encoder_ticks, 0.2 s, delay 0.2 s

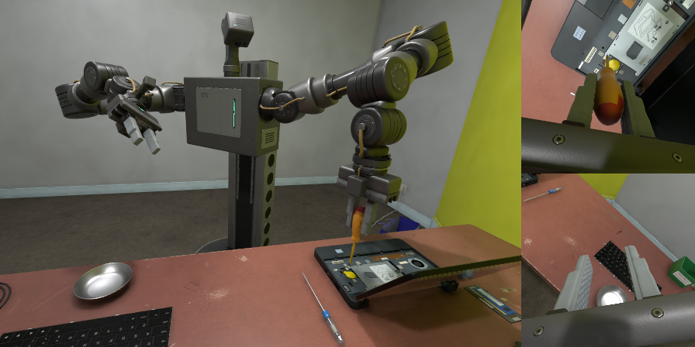R joints 86 15 -71 110 -48 -21 -116, 521 132 274, 33 83 -46, 82 0 57, 36. L joints -4 114 -10 119 -66 14 96, 330 563 132, 0 0 -100, 41 91 0, 25. Torso joints 569. Camera 835 606 389, -82 -48 -32, -52 85 5
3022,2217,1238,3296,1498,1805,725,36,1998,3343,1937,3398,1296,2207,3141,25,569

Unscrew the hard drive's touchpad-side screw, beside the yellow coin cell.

3023,2216,1238,3293,1497,1806,725,36,2011,3312,1955,3396,1255,2197,3714,0,568
